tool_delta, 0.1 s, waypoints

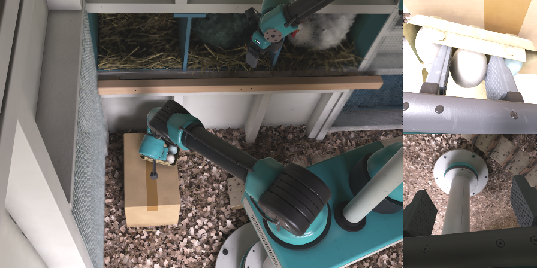R 294 1029 969, 0 100 0, 73 0 69, 94. L -28 1631 921, 14 92 37, -98 6 21, 44. Camera 1929, 8 84 53, 100 -9 0

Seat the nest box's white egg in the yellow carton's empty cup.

L500500499500500500497
